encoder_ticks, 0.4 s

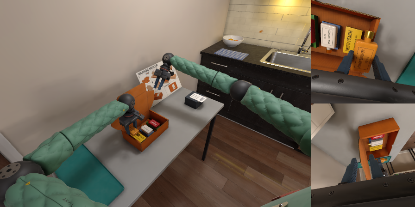R joints 79 18 -65 51 106 -95 -81, 1001 -54 228, -26 56 -79, -91 -41 1, 29. L joints 87 45 -95 101 -94 84 -100, 797 213 122, 0 0 -100, -41 91 1, 45. Torso joints 668. Base. Camera 130 330 816, 73 -31 -61, -41 -91 -4
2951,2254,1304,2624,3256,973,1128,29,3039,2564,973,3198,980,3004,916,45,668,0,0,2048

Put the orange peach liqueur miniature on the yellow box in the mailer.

2951,2255,1304,2629,3256,974,1131,29,3034,2521,980,3165,979,2999,909,35,668,0,0,2048
